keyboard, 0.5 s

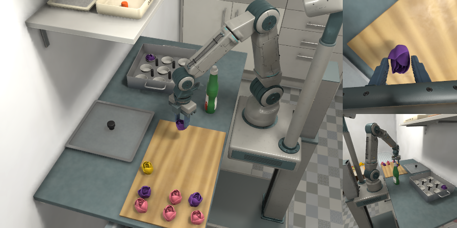R 40 1018 983, 0 100 -1, 70 0 -72, 42. Base. Camera 2118, 0 70 71, 100 0 0

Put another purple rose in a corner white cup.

> a18 w122 x1
